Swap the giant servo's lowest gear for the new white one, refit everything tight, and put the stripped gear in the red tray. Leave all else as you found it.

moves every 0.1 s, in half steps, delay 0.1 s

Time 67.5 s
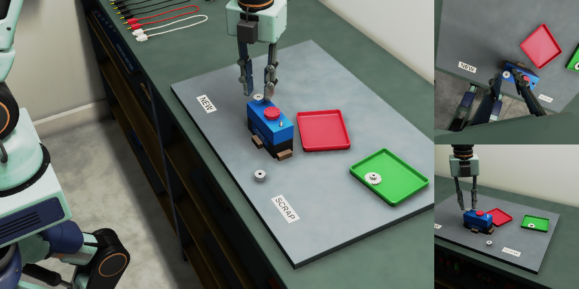C542 R507659467500600500589500455031e432547446

R500512500
R500510500
R500510500
R500512500
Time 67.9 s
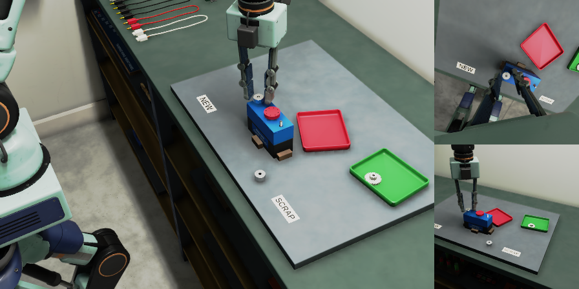C542 R507661467500600500589500455031e433547446

R500512500
R500510500
R500508500
R500500500
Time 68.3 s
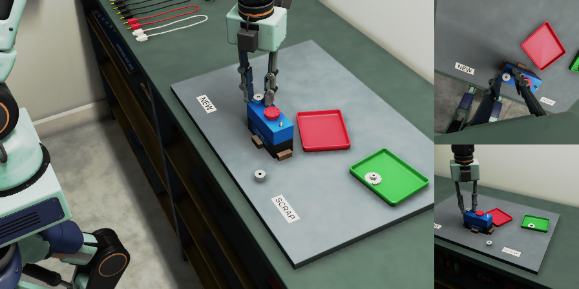C542 R507663467500600500589500455031e434548447

hold
hold
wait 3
R500498500
R500496500500500500490
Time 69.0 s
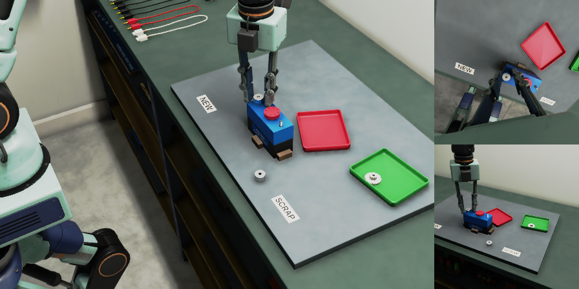C542 R507663467500600500589500455031e434548447

R500496500500500500481
hold
hold
hold
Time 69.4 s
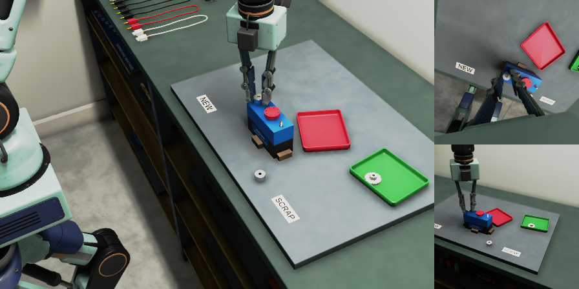C542 R507662467500600500589500455020e433548447

hold
R500500500500494500500
R500500500500454500500
R500500500499410499500
